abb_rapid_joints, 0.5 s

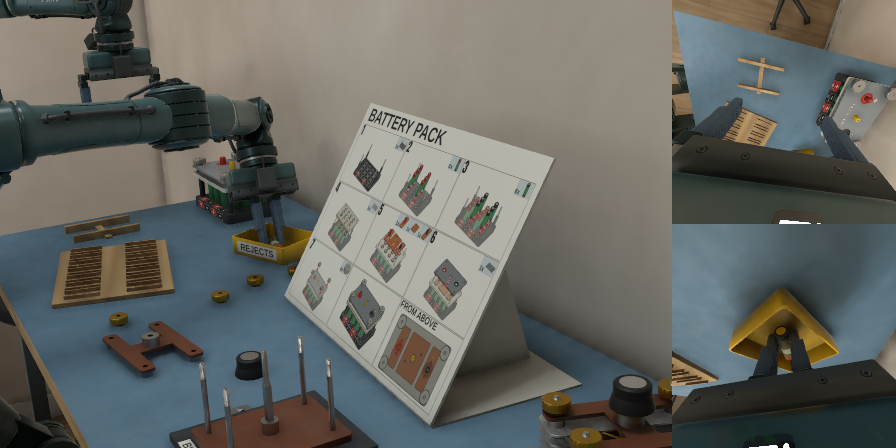R joints 87 -5 -103 47 -94 100 -29, 540 -47 20, -7 -40 -91, 99 -16 0, 17. L joints 134 55 -120 113 -65 88 140, 398 249 202, -1 -1 -100, 100 -2 -1, 110. Torso joints 292. Base. Camera -33 -1374 485, 44 85 -29, 88 -48 -5
T_ROB_R: MoveAbsJ [87.2,-5.3,-103.4,46.6,-94.4,99.8,-29.0], vmax, fine, tool0;
T_ROB_R: g_MoveTo 16.7;
T_ROB_L: MoveAbsJ [133.9,54.8,-120.3,112.7,-64.8,87.6,139.9], vmax, fine, tool0;
T_ROB_L: g_MoveTo 110.0;
Set_torso [292.1];
Set_base [0.0,0.0,0.0];

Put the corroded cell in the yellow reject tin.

T_ROB_R: MoveAbsJ [87.1,-5.3,-103.5,46.7,-94.4,99.8,-28.9], vmax, fine, tool0;
T_ROB_R: g_MoveTo 32.1;
Set_base [0.0,0.1,0.0];
